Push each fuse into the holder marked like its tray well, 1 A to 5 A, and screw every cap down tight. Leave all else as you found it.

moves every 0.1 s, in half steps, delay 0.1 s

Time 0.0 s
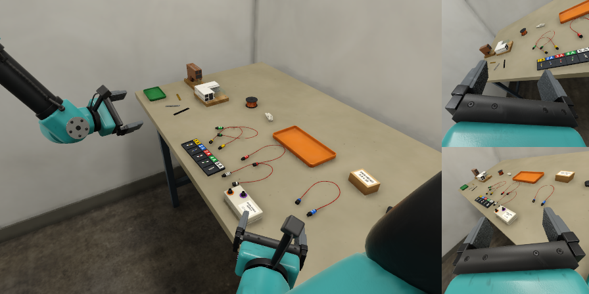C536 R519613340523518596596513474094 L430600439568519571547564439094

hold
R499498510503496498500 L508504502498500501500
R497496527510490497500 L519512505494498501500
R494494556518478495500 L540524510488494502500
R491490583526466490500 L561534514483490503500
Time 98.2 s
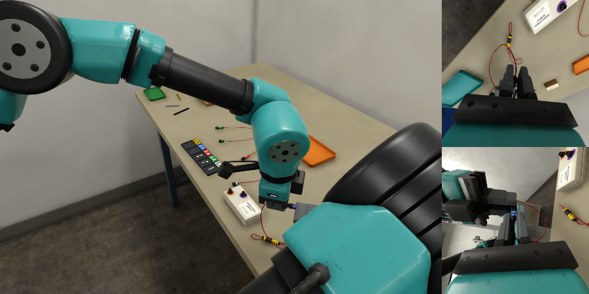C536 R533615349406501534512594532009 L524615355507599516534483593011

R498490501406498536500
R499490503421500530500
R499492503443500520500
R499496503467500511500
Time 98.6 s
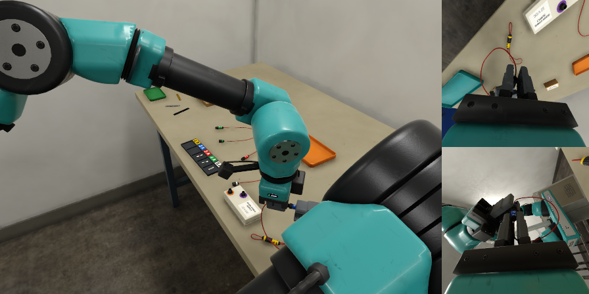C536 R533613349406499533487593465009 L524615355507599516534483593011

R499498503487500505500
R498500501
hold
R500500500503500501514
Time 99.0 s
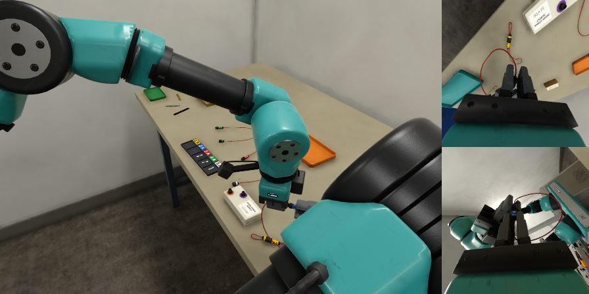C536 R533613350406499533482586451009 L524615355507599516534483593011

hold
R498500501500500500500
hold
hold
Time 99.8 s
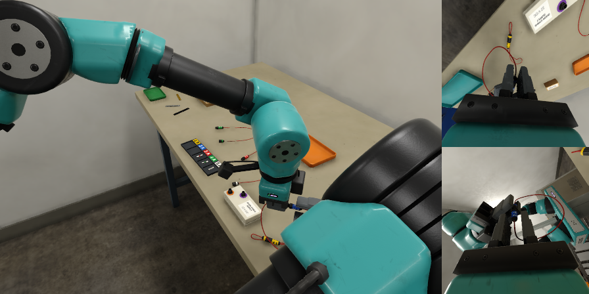C536 R533613349406499533491596475023 L524615355507599516534483593011

R500510500592500464500
R501510502595500465500
R500510504595500465500
R501510506597500464500
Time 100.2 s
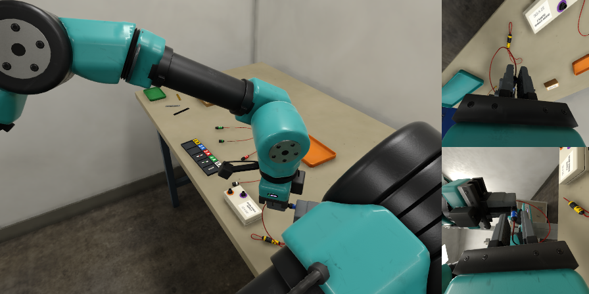C536 R533615350406501533513592536023 L524615355507599516534483593011

R502508508599500463500
R504504507599502463500
R505502509600502462500
R503502510599500463500
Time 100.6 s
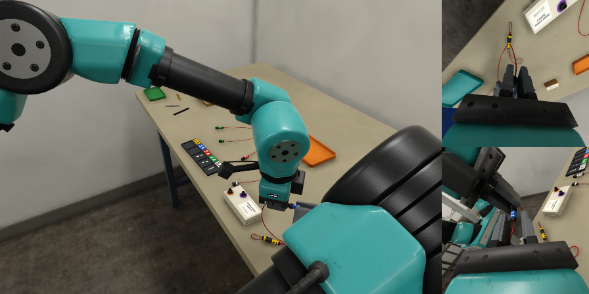C536 R533617351406501534532537587023 L524615355507599516534483593011

R504500511599500463500
R503496510599500463500
R503494510598500462500
R502494508599502463500
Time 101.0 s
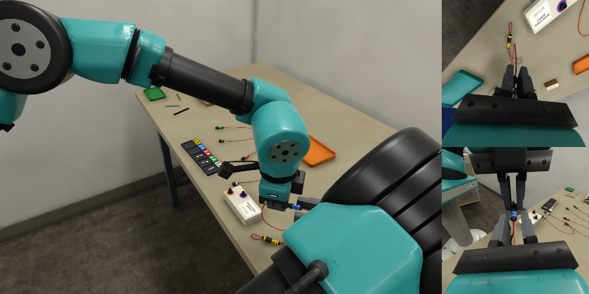C536 R534617353406501535532459585023 L524615355507599516534483593011

R503492505599500463500
R502492503600500462500
R502490503599500463500
R501490502599500463500
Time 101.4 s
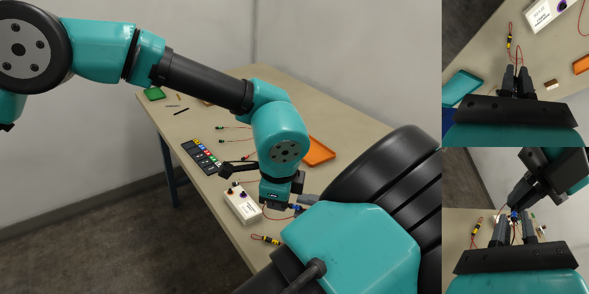C536 R534615355407500536508403522023 L524615355507599516534483593011

R500488500599500463500
R498488497599500463500
R499490494599502463500
R499492494599502463500
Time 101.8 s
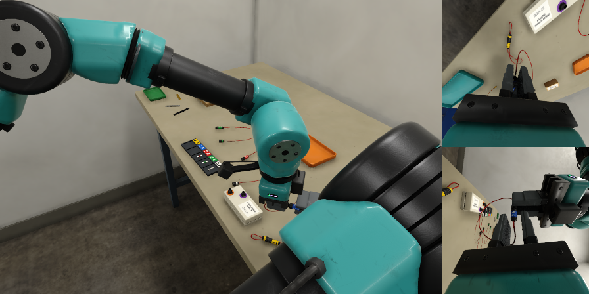C536 R534613355407499536485411458023 L524615355507599516534483593011

R498496492594500464500
R495496491594500464500
R495498491595500465500
R497500490595500465500
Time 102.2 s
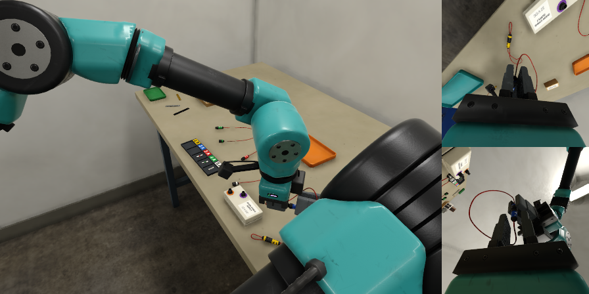C536 R534611353406498535467469411023 L524615355507599516534483593011

R497500490594500464500
R498500492577500471500
R497502495555500479477
R499502498530500488500
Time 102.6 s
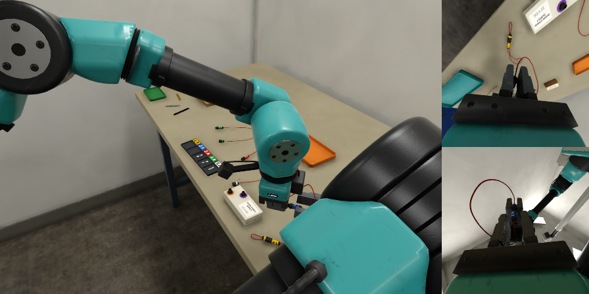C536 R533611351406498534468539414023 L524615355507599516534483593011

R500500500511500496500
hold
hold
R501498502477500508500
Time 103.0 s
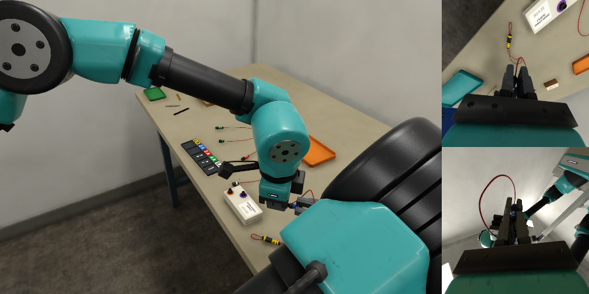C536 R533612351406498534470552420009 L524615355507598516534483593011

R503498505447500520500
R502498508424500528500
R503500510413500533500
R503500510408500536500
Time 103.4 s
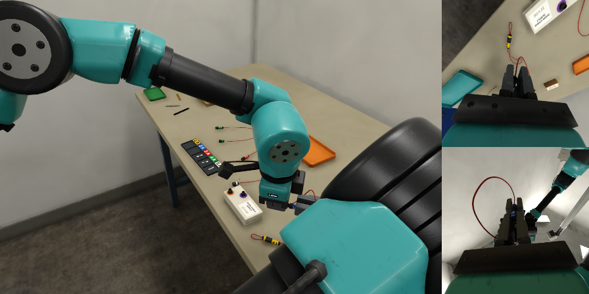C536 R533611352406498534465508406009 L524615355507599516534483593011

R503502510403500536500
R503504510405500535500
R502506508408500536500
R504508507406500536500
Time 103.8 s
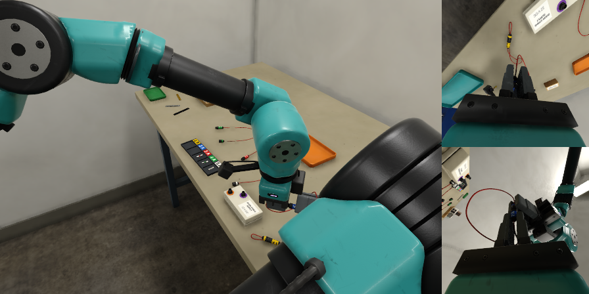C536 R534612354406499535473436428009 L524615355507599516534483593011

R503508505403500536500
R502510503401500537500
R501510502401502537500
R500512500401502537500
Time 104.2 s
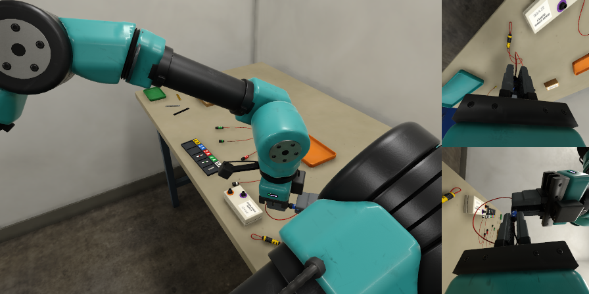C536 R534614355407500536497400492009 L524615355507599516534483593011

R499510498401500537500
R498510497401500537500
R499508494400500538500
R498506492401500537500
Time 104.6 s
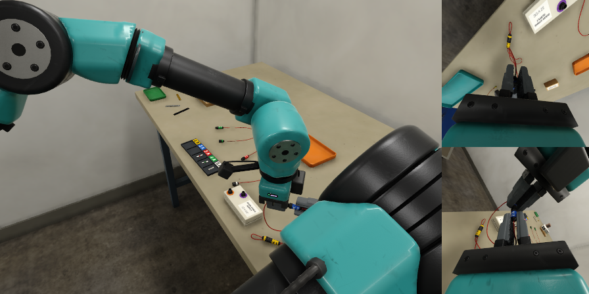C536 R534616354407501536523425562009 L524615355507599516534483593011

R497506490401500537500
R497504490401500537500
R497502490401500537500
R497498490401500537500
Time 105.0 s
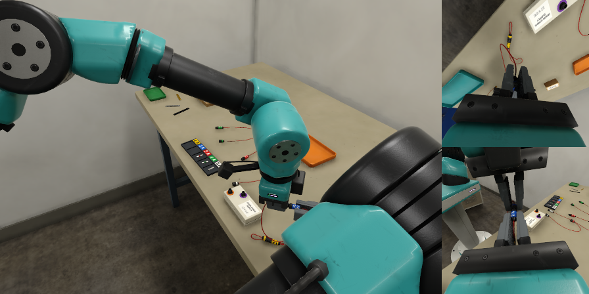C536 R533617353406502535534486593009 L524615355507599515534483593011

R497496490401500537500
R498494492401500537500
R496494493401500537500 L500500500
R497492495401500537500
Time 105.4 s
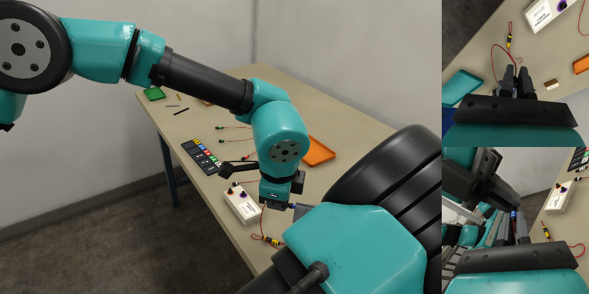C536 R533616351406501534527561574009 L524615355508599516534483593011

R498490497401500537500
R499490498405500535500
R500490500406500536500
R501490502408500536500
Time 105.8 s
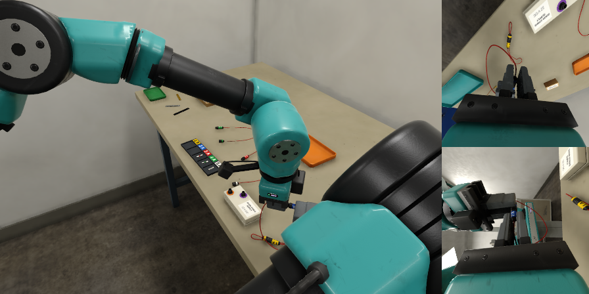C536 R532614349406500533504599511009 L524615355507598516534483593011

R501492502424500528500
R501494502447500520500
R501498502469500510500
hold
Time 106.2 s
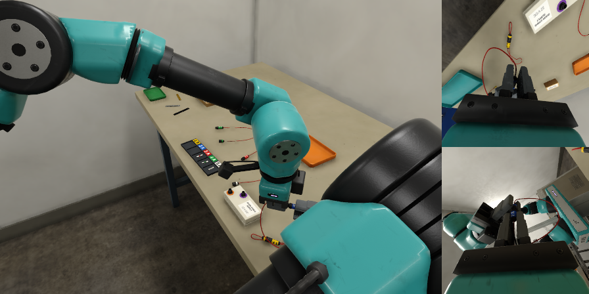C536 R532613350406499533483588456009 L524615355507599516534483593011

R500500500
hold
hold
R500500500500500500514
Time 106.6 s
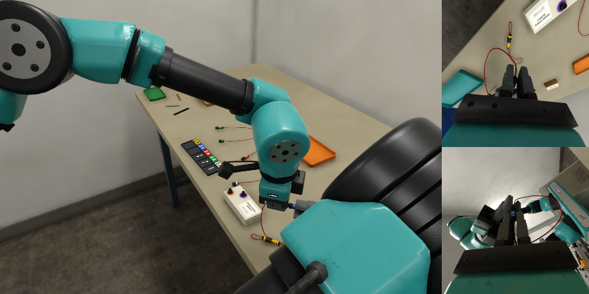C536 R532613350406499533482586452009 L524615355507599516534483593011

hold
hold
hold
R500500500502500499500
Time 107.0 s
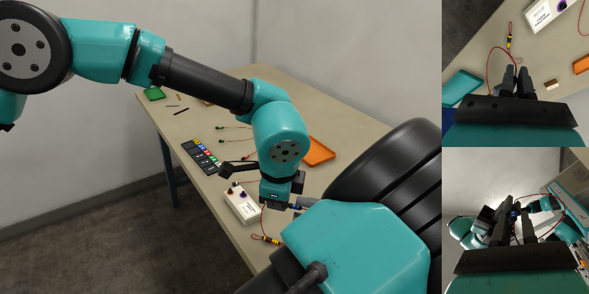C536 R532613350406499533482586452023 L524615355507599516534483593011

R500502500526500490500
R499506498556500480500
R499508498576500472500
R499510498589502466500
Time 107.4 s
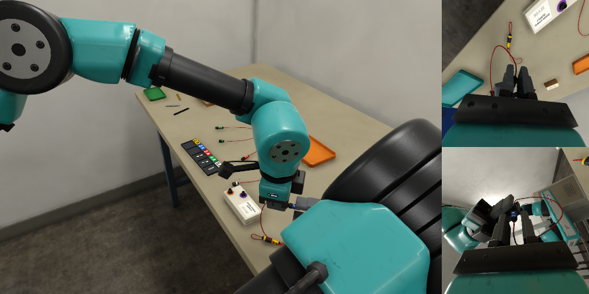C536 R532613350406499533492597478023 L524615355507599516534483593011

R500510500593500466500
R502510503595500465500
R501510506596500463500
R501508506596500463500
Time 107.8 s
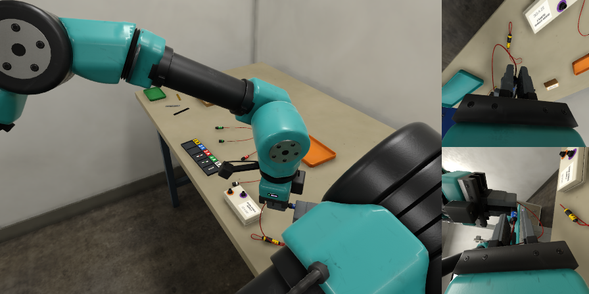C536 R532616350406501533517586547023 L524615355507599516534483593011

R501506506597500464500
R504506507599500463500
R505504509600500462500
R504502511600500462500
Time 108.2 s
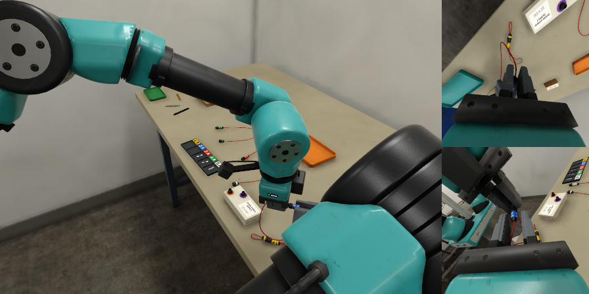C536 R533617352406502534534524591023 L524615355507599516534483593011

R504500511599500463500
R503496510599500463500
R502494508599500463500
R504492507599500463500
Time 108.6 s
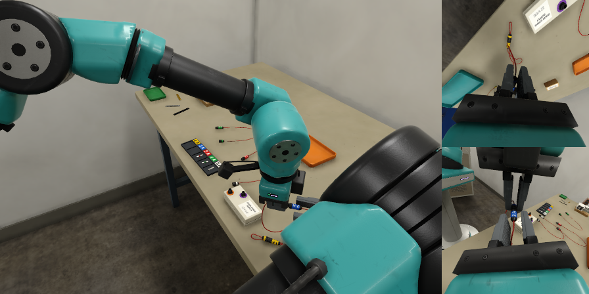C536 R534617354406502535529446579023 L524615355507599516534483593011

R503492505599500463500
R502490503599500463500
R501490502600500462500
R501490502599500463500
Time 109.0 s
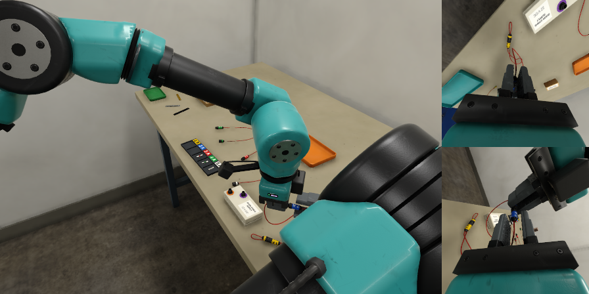C536 R534615355407501536507402519023 L524615355507599516534483593011

R500490500599500463500
R498490497599500463500
R497490495599500463500
R499492494597500464500
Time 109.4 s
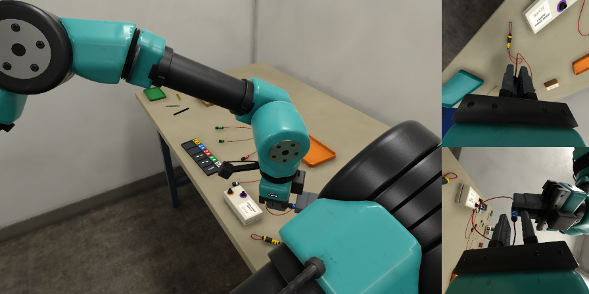C536 R534612355407499536480418446023 L524615355507599516534483593011

R498494492593500466500
R497496490593500466500
R495498491595500465500
R495500491594502464500
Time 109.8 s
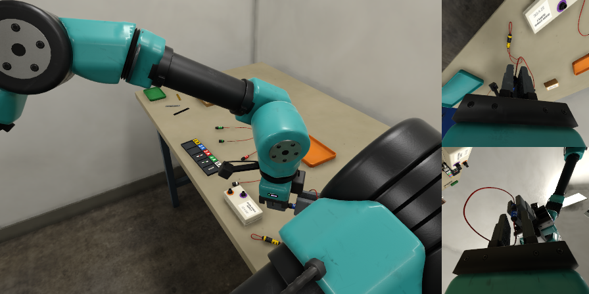C536 R534611353406498535466481408023 L524615355507599516534483593011

R497500490592502464500
R498502492574500472500
R497502495549500482477
R499502498526500490500
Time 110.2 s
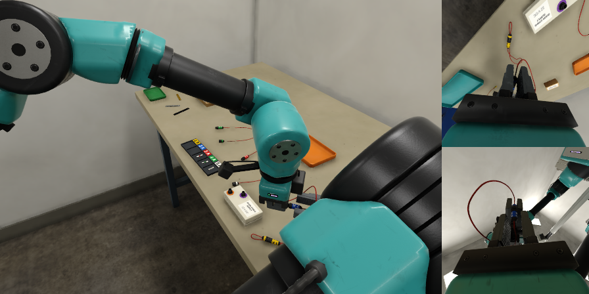C536 R533612351406498534469548418021 L524615355507599516534483593011

hold
hold
R500500500497500502500
R501498502472500511500
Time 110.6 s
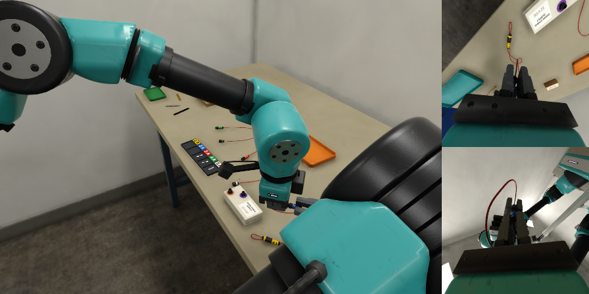C536 R533612351406498534470552420009 L524615355507599516534483593011

R503498505441500521500
R502498508420500529500
R503498510411500534500
R503500510408500536500
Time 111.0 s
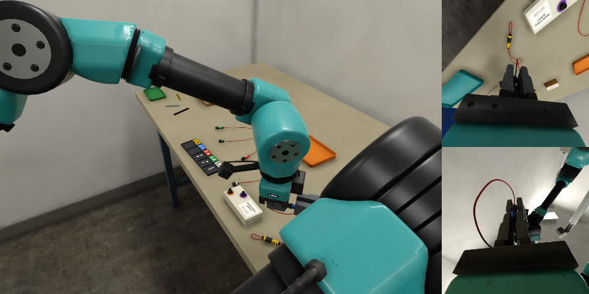C536 R533611352406498535465504406009 L524615355507599516534483593011

R503504510408500536500
R503504510406500536500
R502506508404500537500
R503508505406500536500
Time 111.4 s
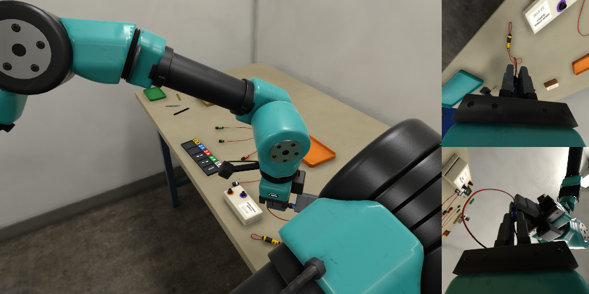C536 R534612354407499536474433430009 L524615355507598516534483593011

R503510505405500535500
R502510503401500537500
R501510502400500538500
R500510500400500538500
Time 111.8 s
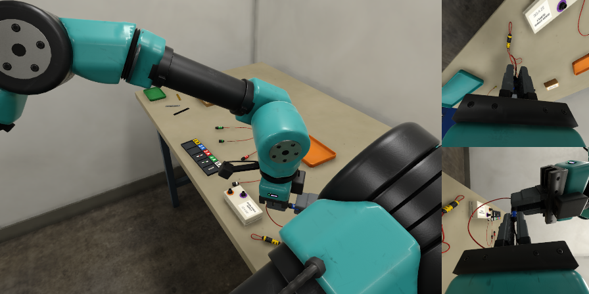C536 R534614355407500536502400505009 L524615355507599516534483593011

R499510498401500537500
R497510495403500536500
R499508494401500537500
R498506492400500538500
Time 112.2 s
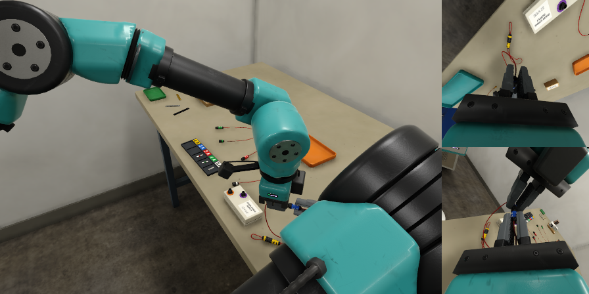C536 R534616354407501536524427564009 L524615355507599516534483593011

R497506490400500538500
R497504490401500537500
R497500490400500538500
R497498490401500537500
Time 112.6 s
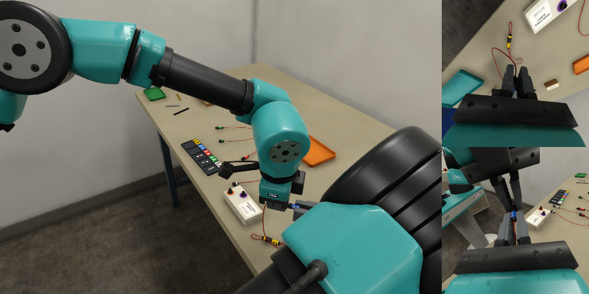C536 R533617352406501534534500594009 L524615355507599516534483593011

R497496490401500537500
R498494492400500538500
R496494493400500538500
R497492495403500536500
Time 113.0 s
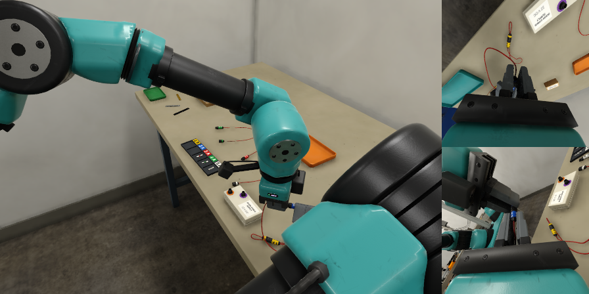C536 R532616350406501534524572565009 L524615355507599516534483593011

R498492497405500535500
R499490498405500535500
R500490500404500537500
R501490502409500535500
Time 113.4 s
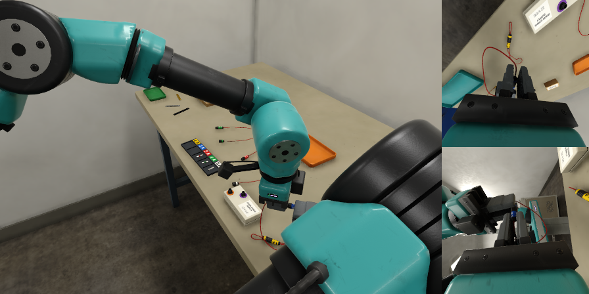C536 R532614350406500533499600498009 L524615355507599516534483593011

R501492502430500526500
R501494502452500517500
R501498502475500509500
hold
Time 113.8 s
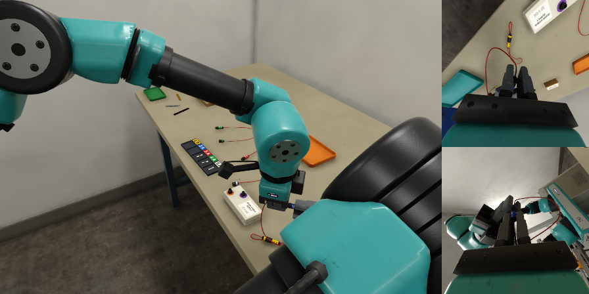C536 R532613350406499533482586452009 L524615355507599516534483593011

R500500500
hold
hold
R500500500500500500514
hold
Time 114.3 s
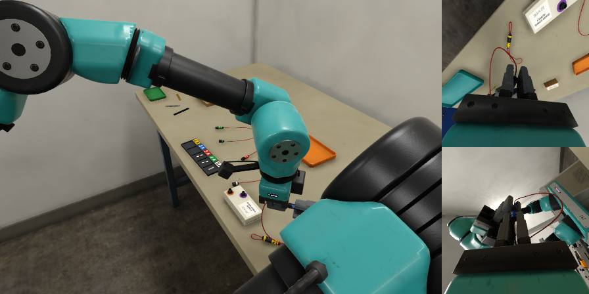C536 R532613350406499533482586452009 L524615355507599516534483593011

hold
hold
R500500500506500499500
R499504498531500490500
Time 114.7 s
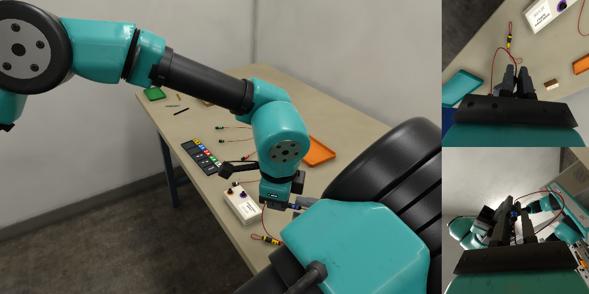C536 R532613350406499533482586452023 L524615355507599516534483593011

R499506498561500478500
R499508498579500470500
R500510500591500465500
R501510502592502464500
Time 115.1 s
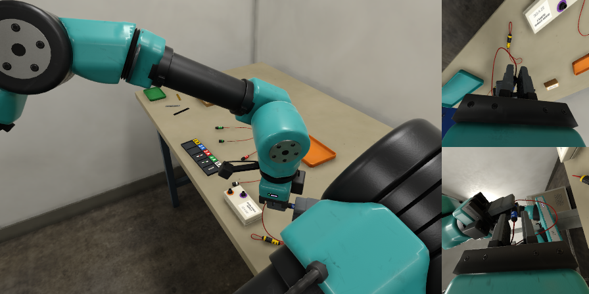C536 R532614350406500533499600499023 L524615355507599516534483593011

R501510502593502466500
R502510503595500465500
R501508506598500462500
R502506508599500461500
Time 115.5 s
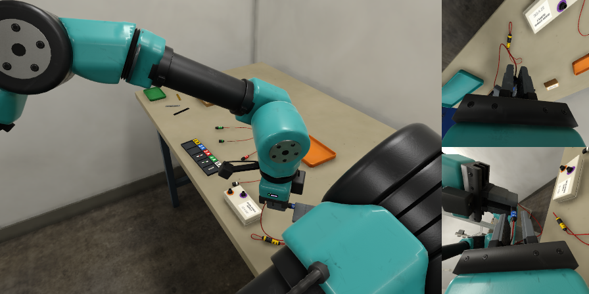C536 R532616350406501534524572565023 L524615355507599516534483593011

R503506510599500463500
R503504510597500464500
R503500510600500462500
R505498509600500462500
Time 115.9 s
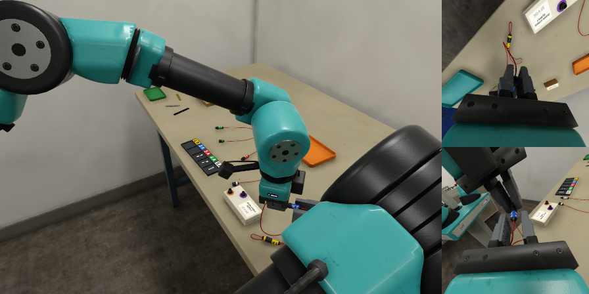C536 R533617352406502535535500594023 L524615355507599516534483593011

R505496509599500463500
R503494510599500463500
R502492508599500463500
R503492505600500462500
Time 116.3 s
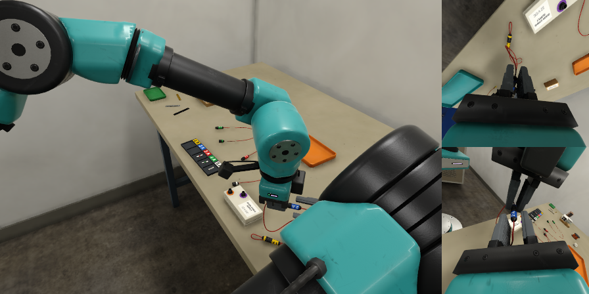C536 R534616354407501536524428565023 L524615355507599516534483593011

R502490503600502462500
R501490502599500463500
R500490500599500463500
R499490498599500463500
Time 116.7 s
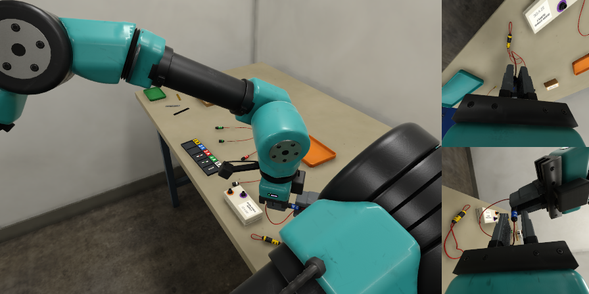C536 R534614355407500536495401486023 L524615355507599516534483593011

R498490497599500463500
R497490495597500464500
R497492495597500464500
R498494492594500464500
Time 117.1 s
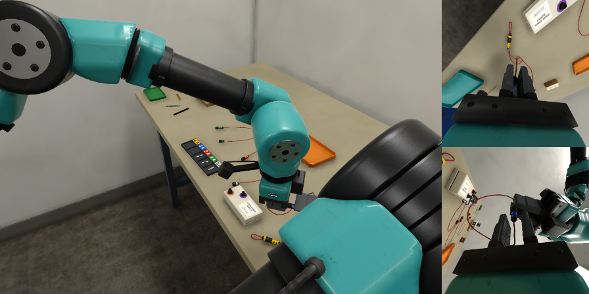C536 R534612354407498536474433430023 L524615355507599516534483593011

R497496490594502464500
R497498490595502465500
R497500490597500464500
R497502490589500466500
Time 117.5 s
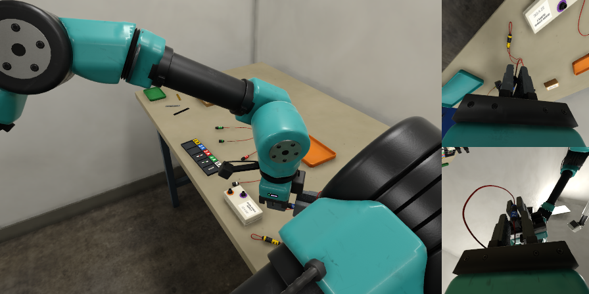C536 R533611352406498535465515407023 L524615355507599516534483593011

R498502492568500474500
R498502497545500482477
R499502498521500493500
R500500500
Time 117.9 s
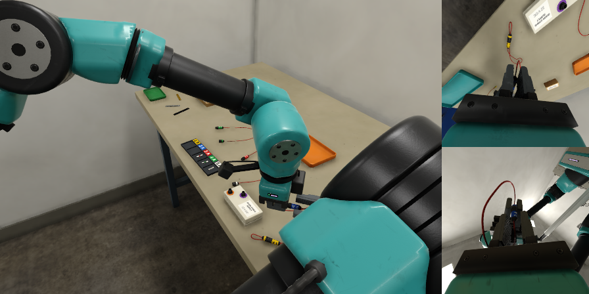C536 R532612351406499534470551420017 L524615355507599516534483593011

R500500500500500500500
hold
hold
R500500500492500502500
